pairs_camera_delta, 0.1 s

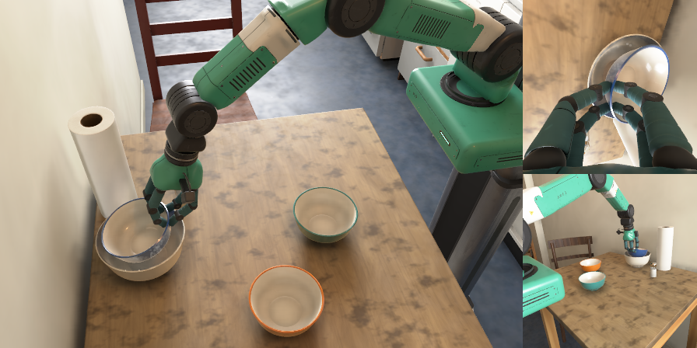R -186 80 927, -28 75 60, -89 4 -46, 0, tips 19 -4 144, 18 9 146, -18 9 146, -18 -5 145. Camera 841, 0 -70 -72

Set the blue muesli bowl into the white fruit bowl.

position x=-4 y=+17 z=+15 rotation rx=+1.5 ry=+2.9 rz=-2.8 thumb thumb_x=-1 thumb_y=+23 thumb_z=-14 index index_x=+1 index_y=-43 index_z=-34 middle middle_x=+1 middle_y=-42 middle_z=-34 ring ring_x=+1 ring_y=+39 ring_z=-30
